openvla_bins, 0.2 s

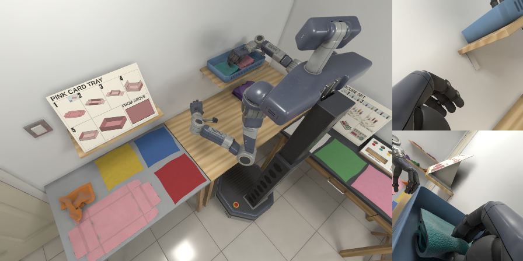R 246 -447 1354, -51 69 51, -71 -1 -70, 8, tips 14 37 123, 21 60 125, 3 60 125, -13 55 121, -28 57 109. L 26 -135 1256, 9 0 100, 9 100 0, 35, tips 15 -22 124, 21 -72 126, 4 -72 125, -13 -72 122, -28 -75 109. Base. Camera 1225, 2 -58 -81

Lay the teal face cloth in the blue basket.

134 127 135 128 128 128 0 128 128 128 128 128 128 128 128 128 128 128 128 128 128 128 128 128 128 128 128 128 93 128 128 128 128 128 128 128 128 128 128 128 128 128 128 128 128 128 128
